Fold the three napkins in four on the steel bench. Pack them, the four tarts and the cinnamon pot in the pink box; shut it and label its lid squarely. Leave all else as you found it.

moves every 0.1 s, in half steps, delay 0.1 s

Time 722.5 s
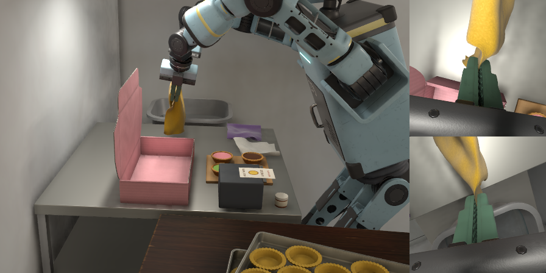C521 R476599661483597485403485519002e539551724 L474605612486593535599516498002e533515549

R492526500496484507500 L493506494490500506500e500500510
R494524501499486506500 L495506495491500504500e502500511
R496516499499490504500 L495504495493500503500
R498514500500494502500 L497504495495500503500
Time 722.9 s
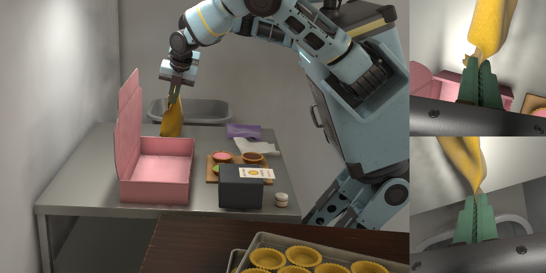C521 R475605661480596481402481507002e540554726 L472606610482594527598520496002e533515551

Le498502500
hold
hold
hold
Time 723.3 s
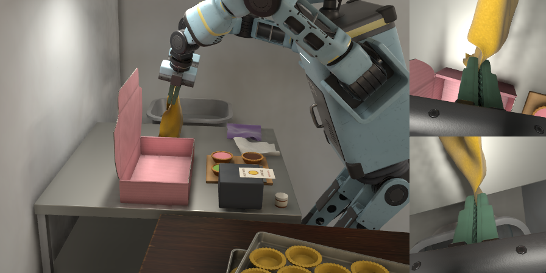C521 R474606661479596480402480505002e540556726 L472606610481595525598521496002e533515551

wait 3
R500502500499500504500 L500502500499502504500
R500506500500498508500 L500506498500500508500
R500508502501500513500 L499508496499500512500e505492495
R500510502501500515500 L499508496501500515500e504494491
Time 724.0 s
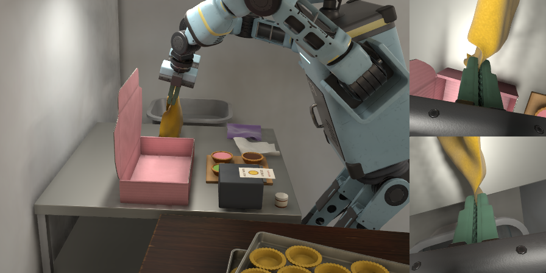C521 R474607661476595480403477504002e541556727 L472607610478594525597524496002e534514552

R500510502500500516500 L499510494500500516500e504494491
R501512504500500516500 L501512494500500518500e504494493
R501508504500500518500 L501508496500500516500e503494495
R500510502500500516500 L501508496501500515500e503498497
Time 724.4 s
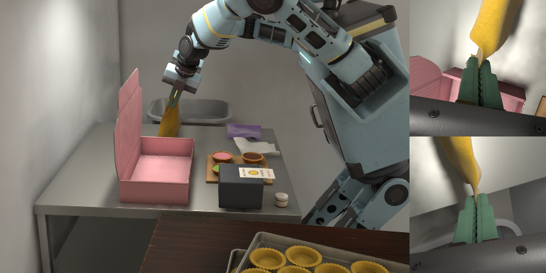C521 R474609661465592481406466504002e544557730 L471609608467591526593535496002e534513550

R500508500499500512500 L501508496500500510500e501500496
R500504500500500508500 L500504498500500508500e500500498
L500500500
hold
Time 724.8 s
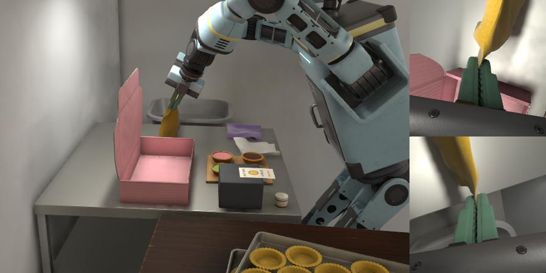C521 R474610661457588481410457504002e546559732 L471610608459587526590543496002e535513549

hold
hold
hold
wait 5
Le491510484
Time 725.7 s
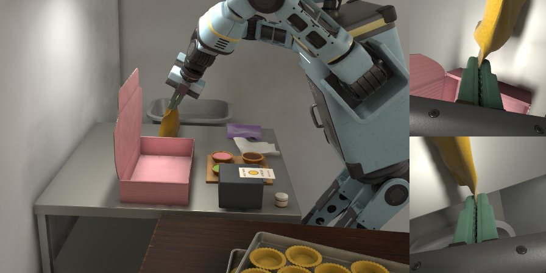C521 R474611661457588481410457504002e546559732 L472610608459587526590544496002e535513549

Le481522463
Le478530452
Le476536452
L500502500e476542452
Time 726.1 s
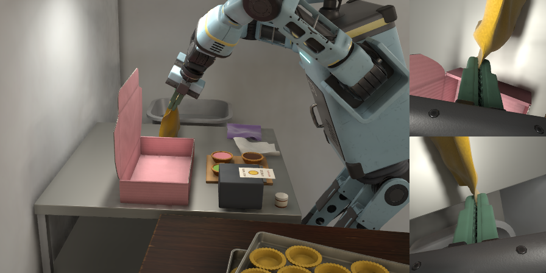C521 R474611661457588481410457504002e546559732 L472610608459587526590544496002e532517543

Le478546452
Le478552452
Le479554456
Le480558459
